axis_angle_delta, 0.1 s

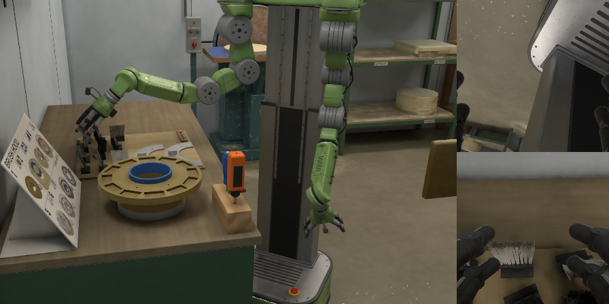R 482 -640 967, 45 -54 -71, -77 -64 0, 70, tips 18 -43 147, 18 43 146, -18 43 147, -18 -43 146. L 89 212 556, -53 1 -85, 36 -90 -24, 126, tips 18 74 147, 18 -74 147, -18 -74 147, -18 74 147. Base. Camera 1822 588 1577, -84 -39 -37, -43 90 2

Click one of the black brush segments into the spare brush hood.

right position: -0.2 0.4 0.3; rotation: -0.91 -0.41 0.01 0.3; gripper: 7.0; thumb: 0.0 0.0 0.0; index: 0.0 0.0 0.0; middle: 0.0 0.0 0.0; ring: 0.0 0.0 0.0
left position: -0.1 0.2 -0.1; rotation: -0.91 -0.38 0.15 0.2
base: -1.5 3.3 0.1
